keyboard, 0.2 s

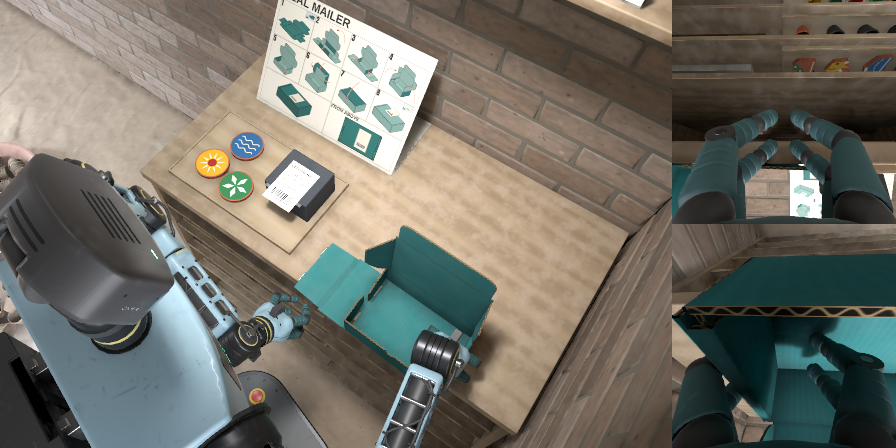R 221 1161 319, 29 92 25, -77 7 63, 51, tips 19 -34 131, 19 34 132, -19 33 131, -19 -34 131. L -101 1217 434, 43 71 56, -79 0 61, 12, tips 18 14 131, 19 -14 131, -19 -14 131, -19 14 131. Base. Camera 1989, -1 88 47, 100 1 0

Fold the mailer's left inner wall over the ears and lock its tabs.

R> z14 L> d7 r5 w10
